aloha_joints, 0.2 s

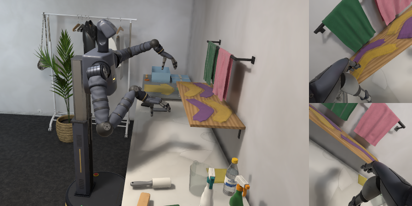R joints 16 36 -37 142 -3 -85 47, 459 -170 397, 39 3 -92, 92 7 39, 96, tips 15 -12 123, 21 106 124, 4 106 125, -13 107 122, -28 104 102. L joints 66 81 -42 122 72 -79 40, 488 337 579, 11 2 -99, -99 -3 -11, 89, tips 15 4 125, 21 -98 127, 4 -102 126, -12 -101 122, -28 -101 104. Torso joints 819. Base. Camera 494 -1737 1042, -5 94 -35, 100 7 6
[1.150, 1.419, -0.736, 2.128, 1.252, -1.373, 0.706, 0.92, 0.015, 0.004, 0.125, 0.021, -0.098, 0.127, 0.004, -0.102, 0.126, -0.012, -0.101, 0.122, -0.028, -0.101, 0.104, 0.277, 0.631, -0.649, 2.472, -0.045, -1.482, 0.817, 1.00, 0.015, -0.012, 0.123, 0.021, 0.106, 0.124, 0.004, 0.106, 0.125, -0.013, 0.107, 0.122, -0.028, 0.104, 0.102, 0.819, 0.000, 0.000, 0.000]

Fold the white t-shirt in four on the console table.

[1.021, 1.565, -0.789, 2.257, 1.149, -1.150, 0.833, 0.88, 0.015, 0.002, 0.125, 0.021, -0.097, 0.125, 0.004, -0.098, 0.126, -0.012, -0.096, 0.122, -0.028, -0.097, 0.106, 0.277, 0.632, -0.649, 2.469, -0.044, -1.480, 0.817, 1.00, 0.015, -0.012, 0.123, 0.021, 0.106, 0.124, 0.004, 0.106, 0.125, -0.013, 0.107, 0.122, -0.028, 0.104, 0.102, 0.819, 0.000, 0.000, 0.000]
